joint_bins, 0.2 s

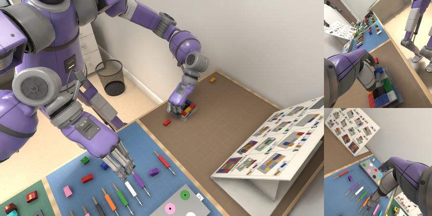R joints 69 62 -34 143 -129 97 -119, 418 -206 225, 0 0 -100, 100 0 0, 96, tips 15 -12 123, 21 106 124, 4 106 125, -13 107 122. L joints 58 50 -46 102 88 -72 -70, 410 157 22, 4 -1 -100, 19 98 0, 4, tips 18 -33 106, 19 -59 108, 7 -45 63, -10 -43 55. Torso joints 404. Base. Camera 658 -331 655, -37 55 -75, 85 52 -4

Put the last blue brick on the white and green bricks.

128 128 128 128 128 128 128 255 128 128 128 128 128 128 128 128 128 128 128 128 129 129 129 131 129 127 130 0 128 128 128 128 128 128 128 128 128 128 128 128 128 128 128 128
